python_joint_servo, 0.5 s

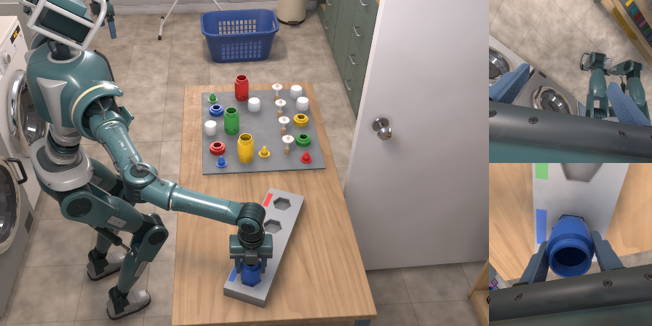R joints 101 98 -106 50 -88 86 -106, 208 -776 887, 0 0 -100, 84 -54 0, 56. L joints 121 87 -88 126 -68 115 -136, 286 366 1077, 1 0 -100, 0 -100 0, 110. Torso joints 354. Base. Camera -242 -1437 2017, 40 62 -68, 84 -55 0
right.servo_j([1.765, 1.719, -1.844, 0.869, -1.541, 1.492, -1.852])
right.gripper.move(0.056)
left.servo_j([2.116, 1.524, -1.529, 2.197, -1.184, 2.014, -2.379])
left.gripper.move(0.110)
torso.move(0.354)
base.move(0.000, 0.000, 0.000)

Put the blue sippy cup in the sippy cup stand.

right.servo_j([1.758, 1.718, -1.856, 0.871, -1.530, 1.478, -1.850])
right.gripper.move(0.069)
